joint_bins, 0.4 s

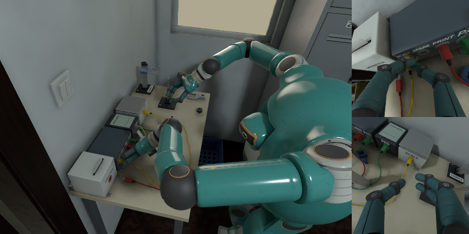R joints 51 75 -45 130 45 -65 130, 491 -227 129, 68 16 -71, 44 -87 22, 20, tips 0 -19 145, 12 18 147, -12 19 147. L joints 85 39 -88 98 -145 81 -22, 584 107 51, 70 20 -69, -18 -88 -44, 0, tips 0 11 145, 12 4 141, -12 -16 148. Torso joints 484. Base. Camera 300 606 745, 15 -74 -65, -97 -23 4

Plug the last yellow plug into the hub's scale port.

128 128 128 128 128 128 128 41 128 128 128 128 128 128 128 128 128 129 130 129 131 130 130 128 35 128 134 128 128 114 131 128 125 127 128 128 128 128
